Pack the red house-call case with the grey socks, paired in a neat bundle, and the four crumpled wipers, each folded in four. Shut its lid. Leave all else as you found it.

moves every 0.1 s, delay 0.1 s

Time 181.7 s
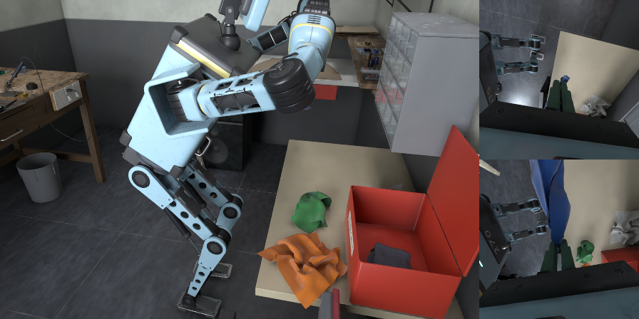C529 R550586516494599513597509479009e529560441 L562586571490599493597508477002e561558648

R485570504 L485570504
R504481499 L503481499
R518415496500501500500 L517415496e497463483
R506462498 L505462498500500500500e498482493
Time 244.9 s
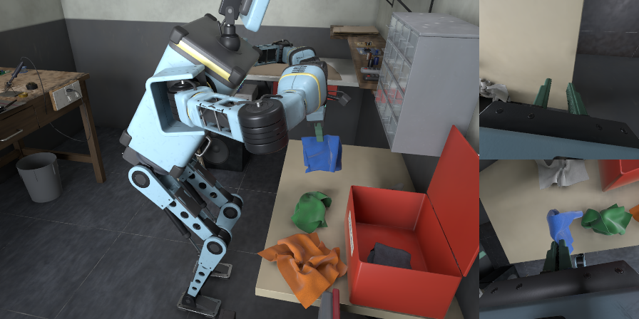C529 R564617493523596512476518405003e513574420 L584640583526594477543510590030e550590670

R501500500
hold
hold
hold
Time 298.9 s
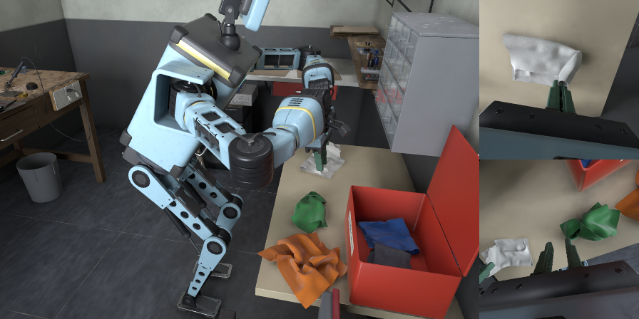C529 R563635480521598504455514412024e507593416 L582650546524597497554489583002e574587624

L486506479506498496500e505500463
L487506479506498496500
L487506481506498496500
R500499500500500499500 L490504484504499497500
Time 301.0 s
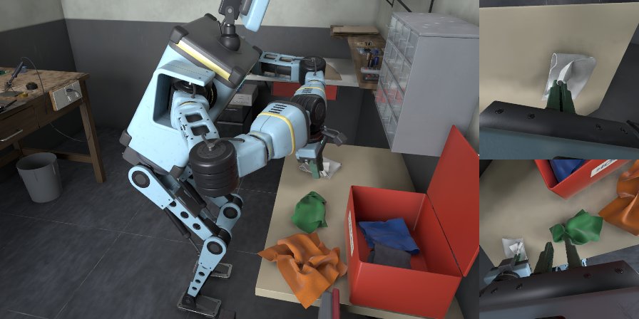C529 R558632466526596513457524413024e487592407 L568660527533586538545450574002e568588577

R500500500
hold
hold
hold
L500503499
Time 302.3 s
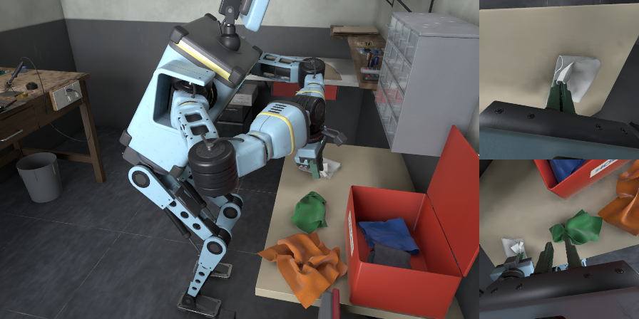C529 R558632466526596513457524413024e488592407 L568663526533587538545450574002e568590576

L499499498
L498498497500500500500
L497498496
L498498497
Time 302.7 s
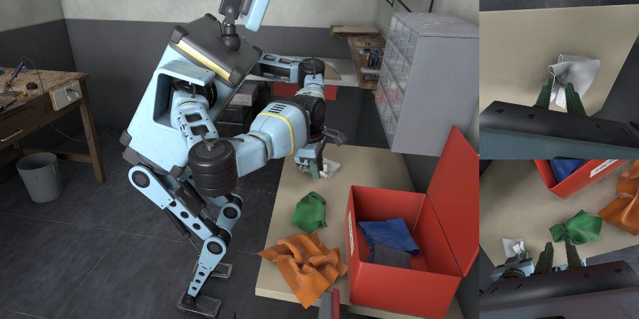C529 R558632466526596513457524413024e488592407 L567662525533586538545450574026e567590575

L499499498
hold
hold
hold
L496498495498500501500
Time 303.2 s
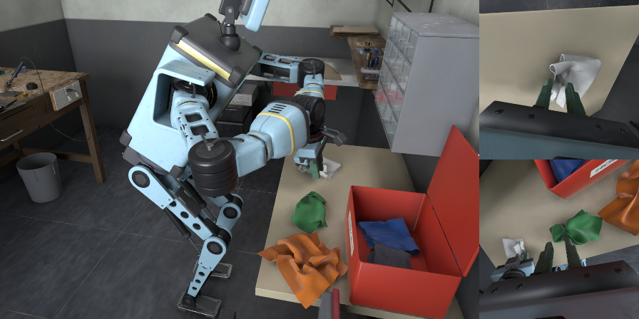C529 R558632466526596513457524413024e488592407 L567662524533586538545450574026e567590574

L493496490495500502500
L492492488493501502500
L493488488491501503500
L494485491490501503500
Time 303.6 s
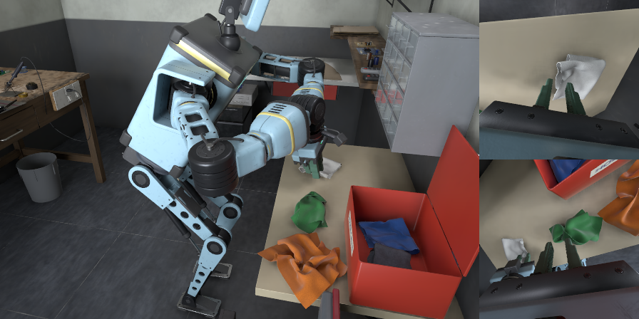C529 R558632466526596513457524413024e488592407 L564659520530591529548459578026e568589576

L496483495490501503500
L500482501491501503500
L505482507492501503500e509488525
L507482512492502503500
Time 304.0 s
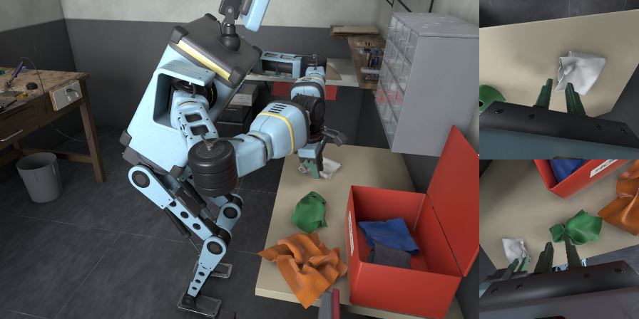C529 R558632466526596513457524413024e488592407 L563651520526595516550472582026e571585584

L508482515492502503500
L509482516492501502500
L510482516492501502500
L510487518493501503500
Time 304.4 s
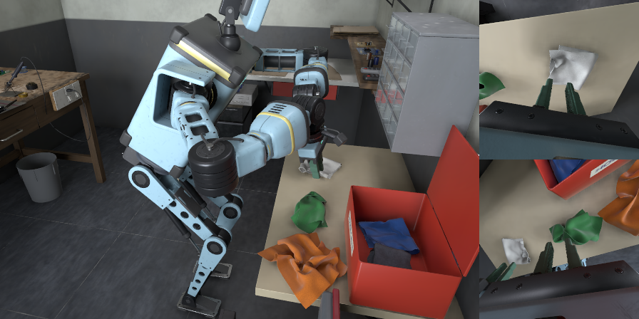C529 R558632466526596513457524413024e488592407 L567643526523597504553484583026e574581599

L511492520493501503500
L512495522494501503500
L512495522494501503500
L512495522494501502500e497498537
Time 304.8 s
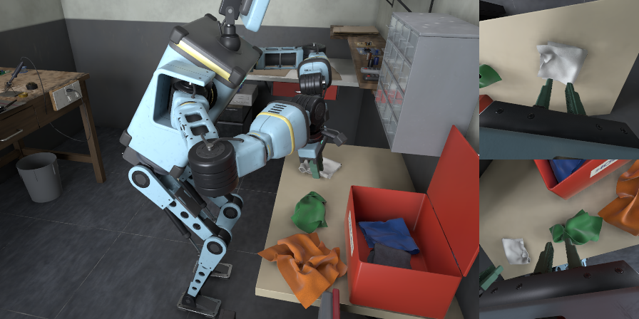C529 R558632466526596513457524413024e488592407 L572640536519598494555495584026e575582615

L511495521494502502500
L509495517495501502500
L506498512497501502500
L504499506
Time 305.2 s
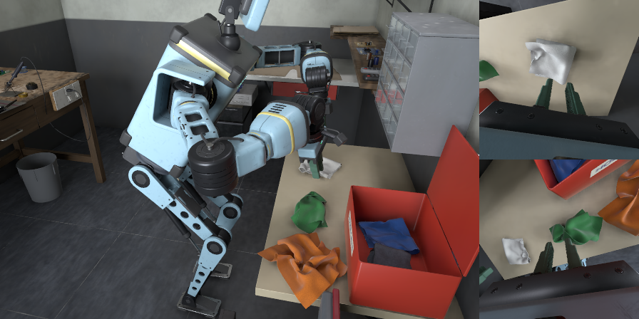C529 R558632466526596513457524413024e487592407 L576639543515598486556503583026e573582628

L502500502500500500500
hold
hold
R503501508500500500510 L500500505500501500503
R505502517499501501500 L501499511499502500500
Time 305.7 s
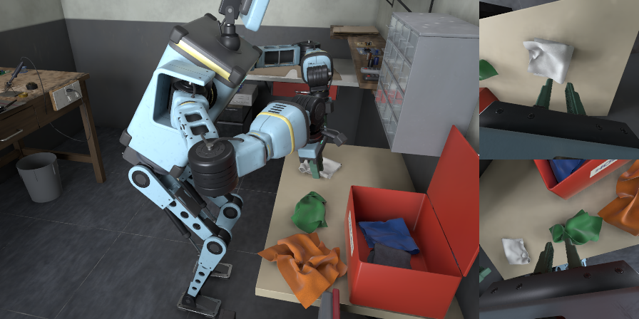C529 R558632466526596513457524413024e489592408 L577639544515598486557503582026e573582629

R507504527498501501500 L502499517499503500500
R509504533497501502500 L503500522499504500500
R510505535496501502500e541502520 L503500523499505500500
R510504535497501502500 L503499523499505500500
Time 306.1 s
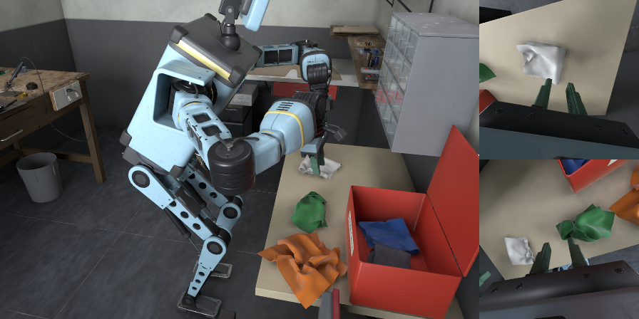C529 R561634478524597510456520413034e504594414 L578638551515598484561504579029e570583639

R509504535497501501500 L502499523499505500500
R509505535497501501500 L502499524499505500500
R509504535497501502500 L502499524500505500500
R509504535497501502500 L503499523500505500500e487497524
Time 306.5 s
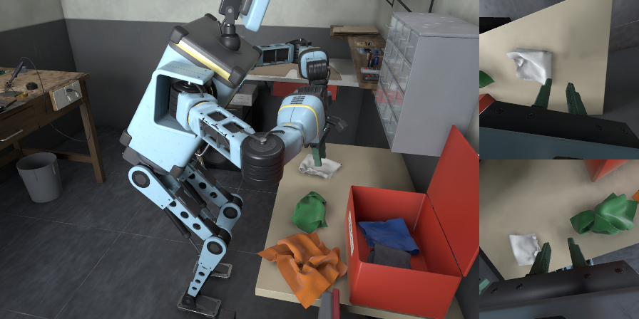C529 R565636493522597505454515412034e519595425 L579638561513597481567505574029e565584650

R510505535497501502500 L503500523499505500500
R510506534496501502500 L502500523499505500500
R511507534496502501500e526498534 L503499523499504500500
R511508534496502501500 L503499523500504500500
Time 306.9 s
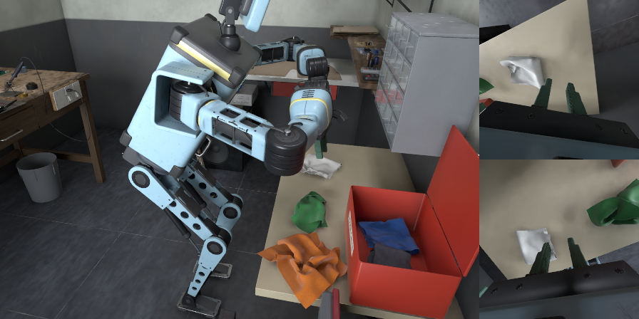C529 R570638508519598499452508413034e532596440 L580638571512597479572506569029e558584660

R511509533496502502500 L501500523500506500500
R511509533496502502500 L500501524500507499500
R511509533496502501500 L500502524500507499500
R511508533496502501500 L500503523501508499500
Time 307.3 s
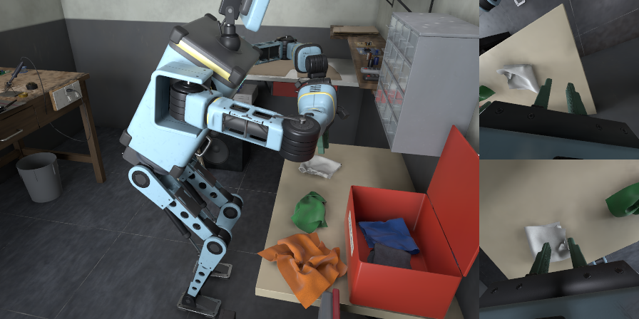C529 R575642522516598492449501414034e541596457 L580638582511597477578506562029e551585669

R511511532496502502500 L500503523501508499500
R510515530496501502500 L500503524501508499500
R509519529497501501500 L500503524501508499500
R508521526498501501500 L499502523501508499500
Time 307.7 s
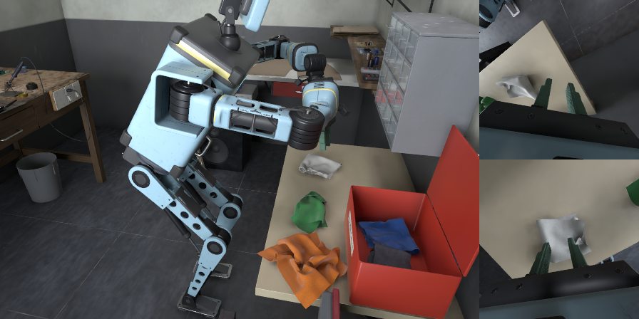C529 R580648536513598486447494415034e545598474 L580639592509597477585504552029e543585676

R506518520498500501500 L499502518501506500500
R504513514498500501500 L500502512500504500500
R503506507 L500501506500502500500
R501502502
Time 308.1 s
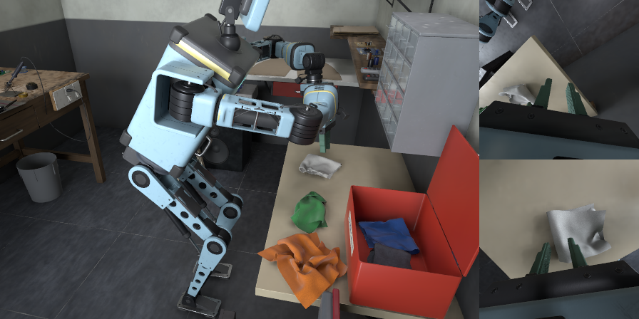C529 R582654544511598482446491416034e546600483 L580640599508597477589504545029e538586679

hold
hold
R500506500
R500514500
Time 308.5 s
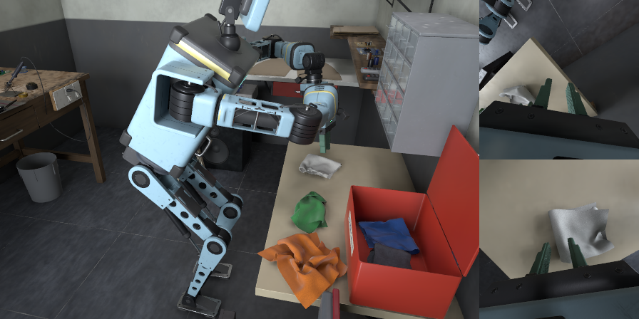C529 R583655544511598483446491416034e546601483 L580640599508597477589504545029e538586679

R499522500
R499525500
R499522500
R499516499
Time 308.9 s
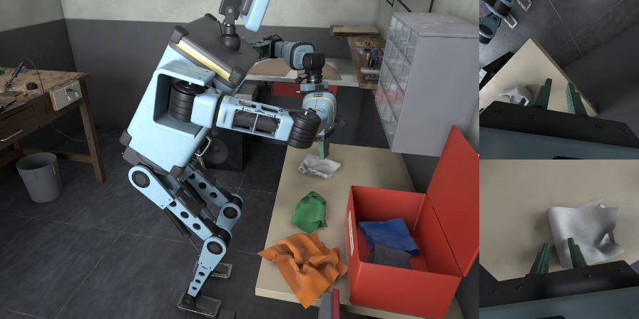C529 R582664544511598483446491416034e545605484 L580640599508597477589504545029e538586679

R500507500
hold
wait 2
R500503499500500500466
hold
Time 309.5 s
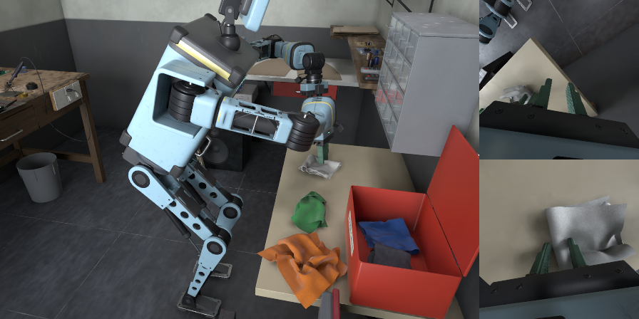C529 R582666544511598483446491416034e545606483 L580640599508597477589504545029e538586679

hold
R500503500
hold
hold
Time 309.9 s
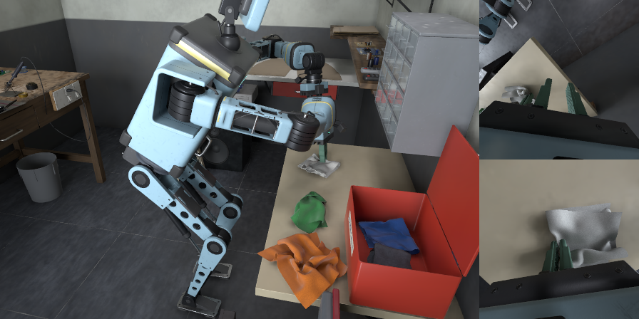C529 R582666544511598483446491416004e545606483 L580640599508597477589504545029e538586679

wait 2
R499494497501500500500
R498483494502500499500
R496471491503499498500
R494463488504498498500
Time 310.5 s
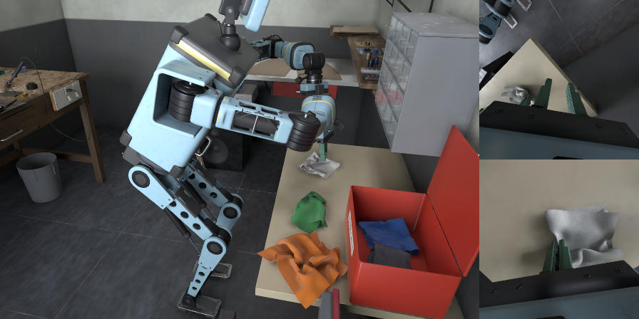C529 R582661542513598485447494416003e545603479 L580640599508597477589504545029e538586679

R491461483504496498500
R489464479504495499500
R489465477504495499500
R488465477504495499500
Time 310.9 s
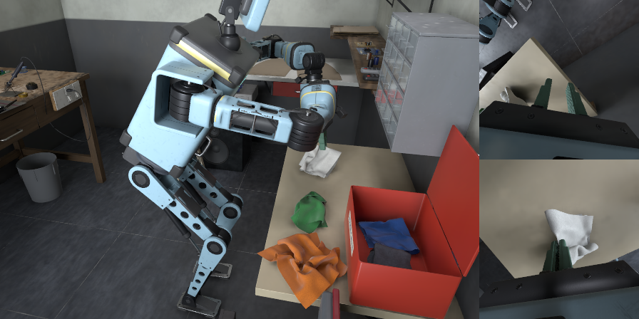C529 R577645535516598492452501413003e543597465 L580640599508597477589504545029e538586679

R489468474503495498500
R490472470502495498500e488485464
R491475467502495499500
R492476465502495500500
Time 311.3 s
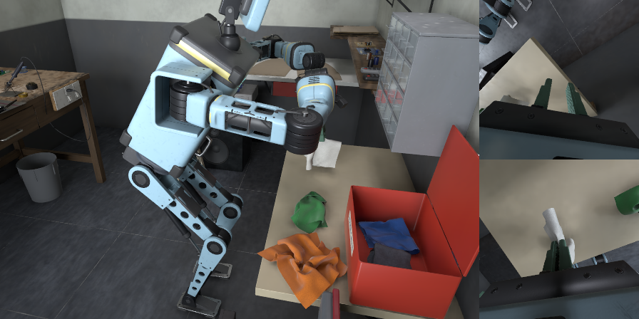C529 R573632523520598498458507409003e538591450 L580640599508597477589504545029e538586679

R492477465502496500500
R491476465502496499500
R491477465502495499500
R492478466502495499500
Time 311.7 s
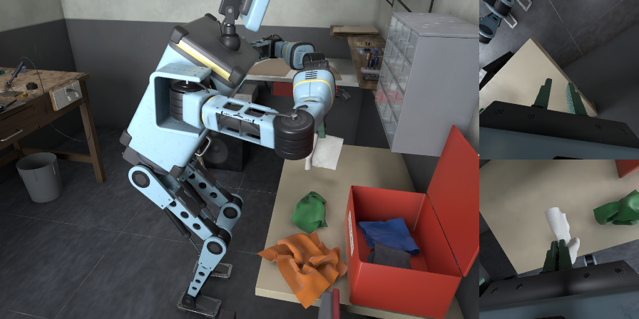C529 R569622508521598503465510407003e529587435 L580640599508597477589504545029e538586679

R494482473502496499500
R496487482
R498494491500499500500
hold
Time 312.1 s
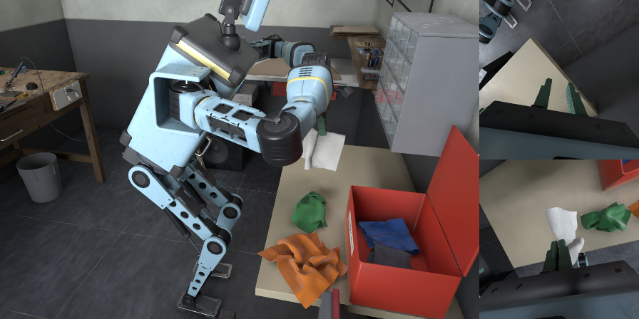C529 R566615497522597506469513406003e523586428 L580640599508597477589504545029e538586679

R500500500
R500500500
hold
hold
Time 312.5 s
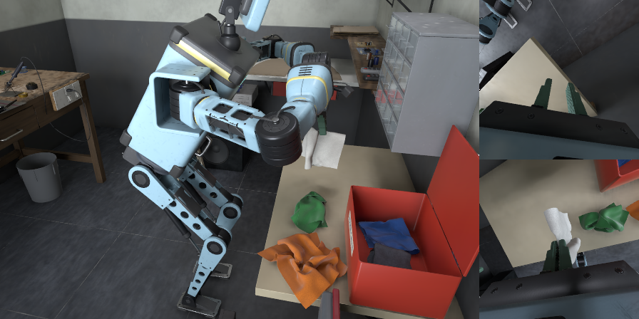C529 R566615497522597506469512406003e523586428 L580640599508597477589504545029e538586679

hold
hold
hold
hold
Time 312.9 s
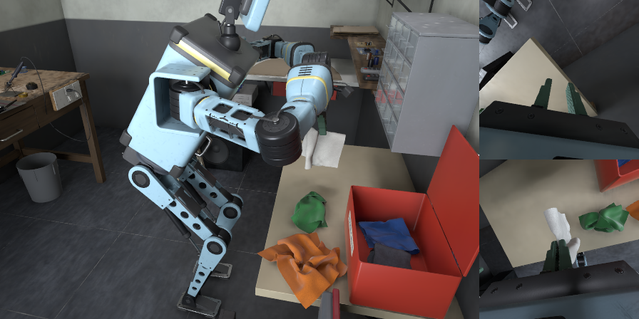C529 R566615497522597506469512406003e523586428 L580640599508597477589504545029e538586679

hold
hold
hold
hold
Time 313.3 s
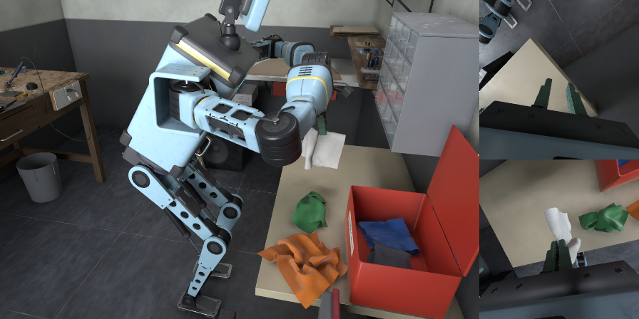C529 R566615497522597506469512406003e523586428 L580640599508597477589504545029e538586679

hold
hold
hold
hold
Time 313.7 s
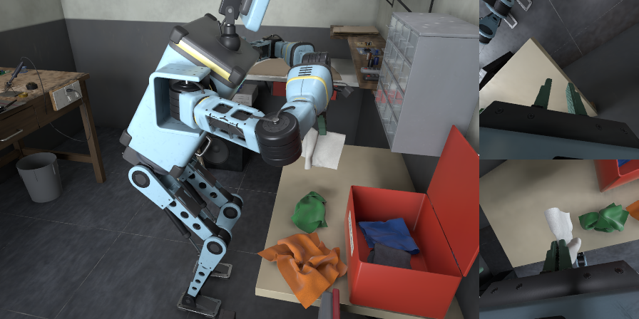C529 R566615497522597506469512406003e523586428 L580640599508597477589504545029e538586679

hold
hold
hold
hold
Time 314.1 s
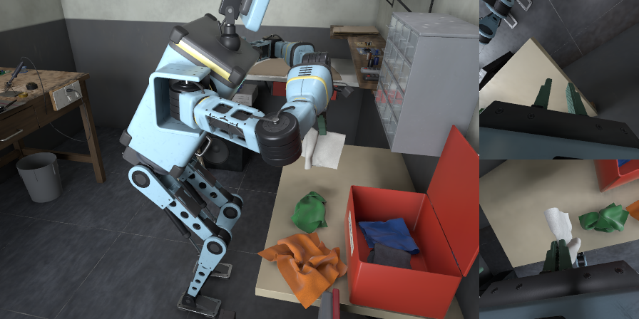C529 R566615497522597506469512406003e523586428 L580640599508597477589504545029e538586679

hold
hold
hold
hold
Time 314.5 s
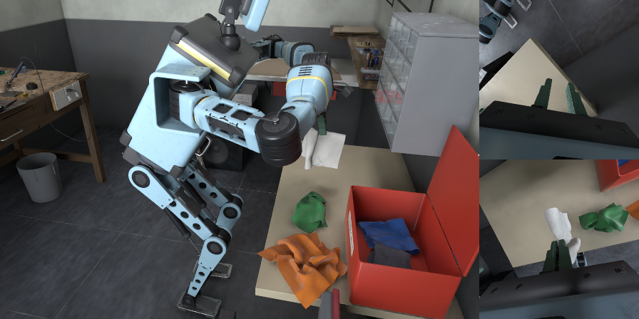C529 R566615497522597506469512406003e523586428 L580640599508597477589504545029e538586679

hold
hold
hold
hold
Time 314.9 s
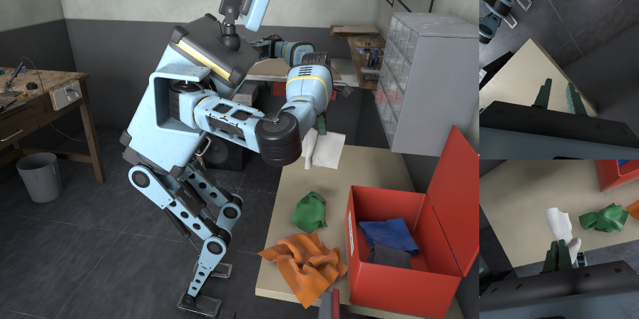C529 R566615497522597506469512406003e523586428 L580640599508597477589504545029e538586679

hold
R500497492500499499500
R500494482500498499500
R500491473501498499500
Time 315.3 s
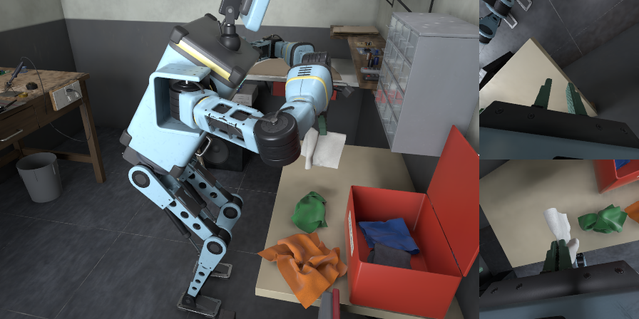C529 R566613494523597506471512405003e521585426 L580640599508597477589504545029e538586679

R500489467501498499500
R500487464500497500500e475493480
R501487464500497500500
R501487464500498499500
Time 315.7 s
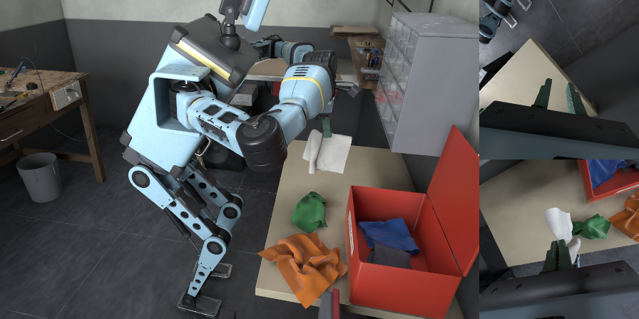C529 R566608479523597508474514404003e510583418 L580640599508597477589504545029e538586679

R500488464500498499500
R500488464500497499500
R502488464
R507491464499499499500
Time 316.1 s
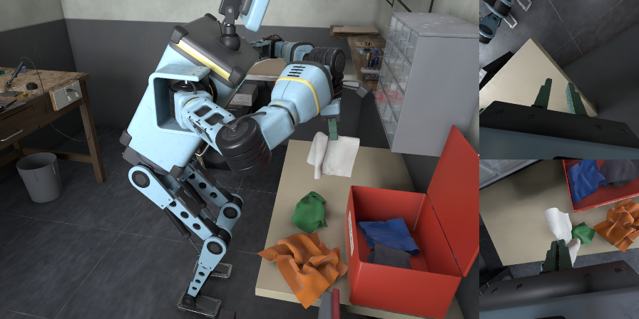C529 R566603463524597509478514404003e501583412 L580640599508597477589504545029e538586679

R512495464498499499500
R515497464498499499500
R515497464498500499500
R515497465498500499500
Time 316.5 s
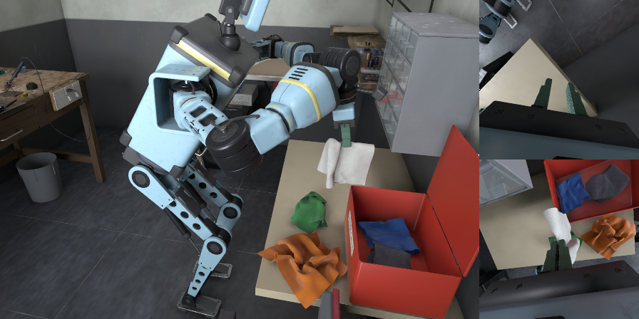C529 R572601447525597507479512403003e498583411 L580640599508597477589504545029e538586679

R516497465497500498500
R516497464
R516497465498500499500
R519499468497500499500
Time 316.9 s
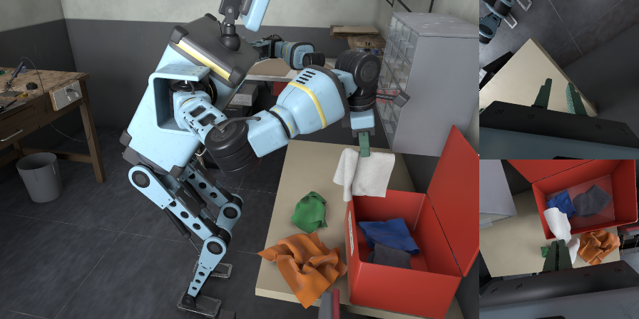C529 R578600432526596504479510403003e498582411 L580640599508597477589504545029e538586679

R523501471497500500500
R527503474497500500500
R529506477496500500500e520494511
R528511482496500500500e517497511
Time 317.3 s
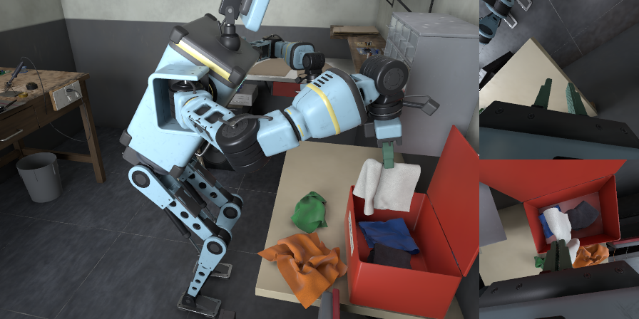C529 R589601420525597500479506402003e505581415 L580640599508597477589504545029e538586679

R524516486496500500500e516500510
R518526492497501500500
R512534498497501500500
R507538501
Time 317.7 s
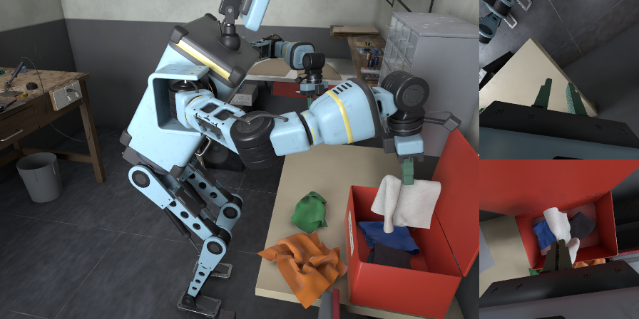C529 R597612416525597495478501402003e510583418 L580640599508597477589504545029e538586679

R503536502
R501529502
R500520502
R500510501
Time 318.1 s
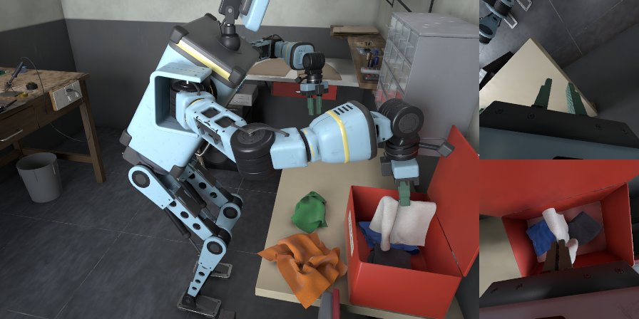C529 R598624417525597495478500402003e509589417 L580640599508597477589504545029e538586679

hold
hold
hold
hold
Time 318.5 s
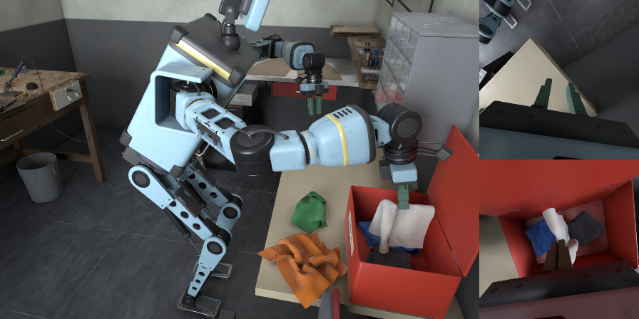C529 R598625417525597495478500402003e509589417 L580640599508597477589504545029e538586679

hold
hold
hold
hold
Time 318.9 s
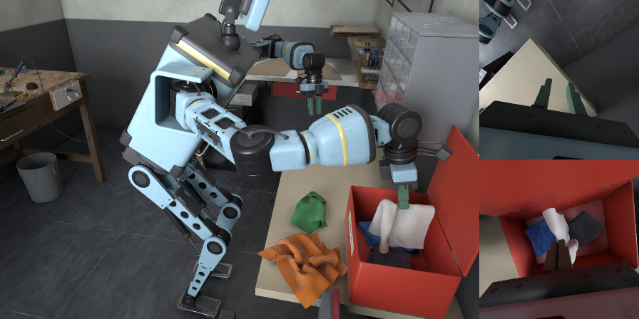C529 R598625417525597495478500402003e509589417 L580640599508597477589504545029e538586679

hold
R500505502
R500511504501499501500
R500516505503499501500
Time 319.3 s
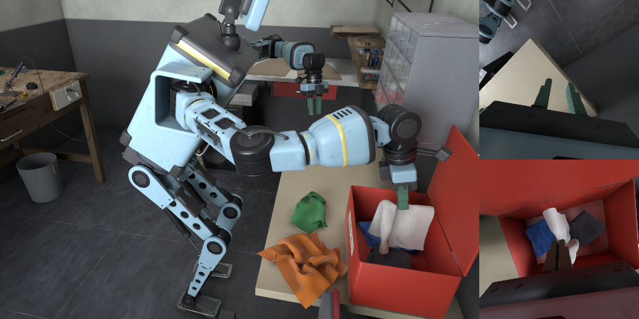C529 R598627418524597495479501402003e509590417 L580640599508597477589504545029e538586679

R500519507504500500500
R500519512505500499500
R502516516507499499500
R502515517507499499500
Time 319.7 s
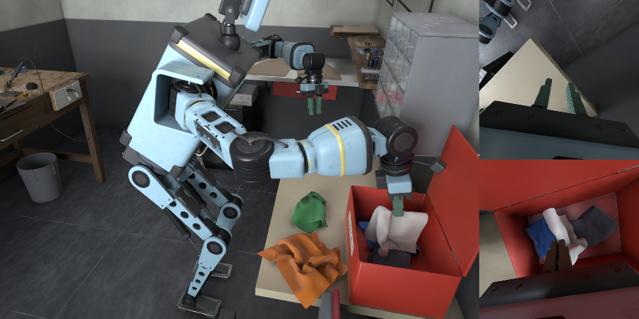C529 R598635423525597503479509403003e509594417 L580640599508597477589504545029e538586679

R503514517507499499500
R502514515508499498500
R502514514509499498500
R502513513509499498500
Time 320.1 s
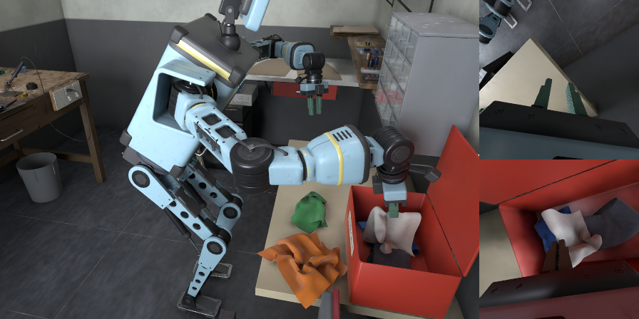C529 R599641429527595514481520404003e508598417 L580640599508597477589504545029e538586679

R503513513508498498500
R502514513508498498500
R502514513508499499500
R502514513508499499500
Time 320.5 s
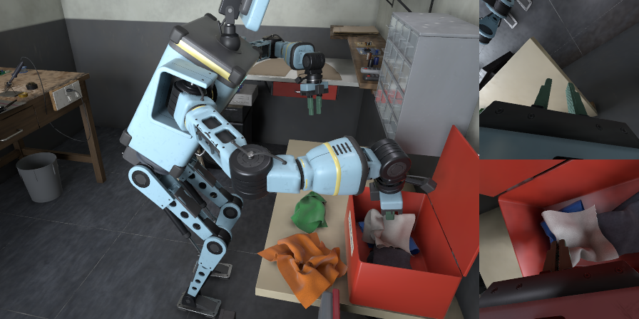C529 R600647435529592526483532407003e508602418 L580640599508597477589504545029e538586679

R502515513508499498500
R502517513508499498500
R502516511508499499500
R502514509506500499500
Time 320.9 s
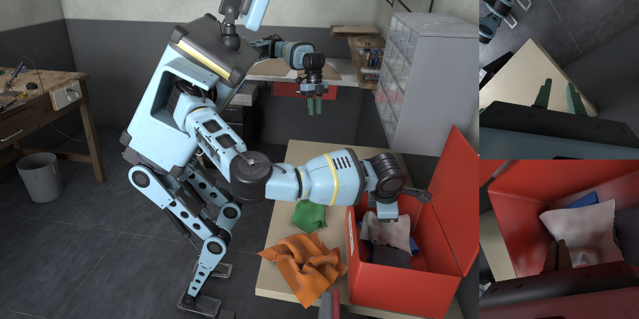C529 R601654440530588537485543411003e508607420 L580640599508597477589504545029e538586679

R501510507504500499500
R501505503
hold
R500500500
